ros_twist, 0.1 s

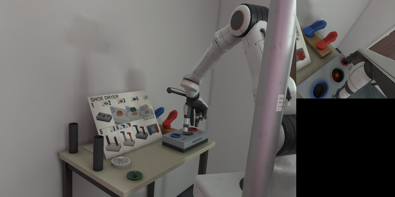R 687 -12 104, 0 0 -100, 77 -64 0, 136, tips 22 -15 175, 34 148 177, 9 146 178, -14 57 94, -30 55 86. Camera -451 497 481, 96 -22 -19, -22 -97 6

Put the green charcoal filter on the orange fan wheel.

twist: {linear: {x: 0.000, y: 0.000, z: 0.000}, angular: {x: 0.00, y: 0.00, z: 0.00}}
gripper: {position: 0.136}
thumb: {thumb_x: 0.000, thumb_y: 0.000, thumb_z: 0.000}
index: {index_x: 0.000, index_y: -0.014, index_z: 0.002}
middle: {middle_x: -0.001, middle_y: -0.014, middle_z: 0.000}
ring: {ring_x: 0.000, ring_y: 0.000, ring_z: 0.000}
little: {little_x: 0.000, little_y: 0.000, little_z: 0.000}
